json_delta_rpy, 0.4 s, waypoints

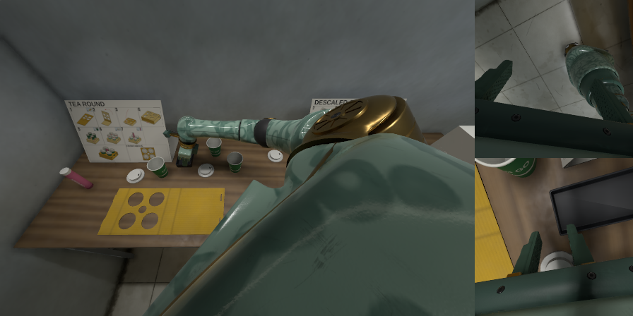R 541 -257 74, 24 18 -96, 59 -81 0, 37. L 301 415 347, 1 0 -100, 0 -100 0, 110. Base. Camera 90 -58 671, 36 -47 -80, -79 -61 0

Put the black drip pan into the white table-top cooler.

{"right": {"position": {"x": 23.5, "y": 9.8, "z": -46.4}, "rotation": {"roll": -0.1, "pitch": -0.7, "yaw": 1.2}}, "left": {"position": {"x": -0.3, "y": -0.4, "z": 0.2}}}
